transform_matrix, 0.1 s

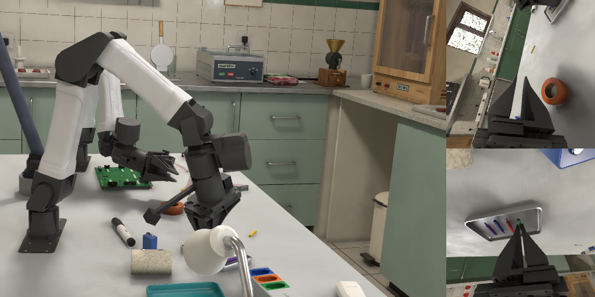R 390 -396 824, 31 22 -93, -58 82 0, 5. L 332 -137 889, 82 -55 -15, -25 -10 -96, 15. Camera 262 -1534 1277, 13 97 -22, 99 -12 6
right matrix: -0.758 -0.576 0.306 0.390 -0.533 0.817 0.219 -0.396 -0.376 0.002 -0.926 0.824; gripper: 0.005
left matrix: -0.518 -0.250 0.818 0.332 -0.826 -0.103 -0.554 -0.137 0.223 -0.963 -0.154 0.889; gripper: 0.015

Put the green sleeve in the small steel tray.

right matrix: -0.758 -0.575 0.309 0.390 -0.532 0.818 0.218 -0.396 -0.378 0.000 -0.926 0.820; gripper: 0.004
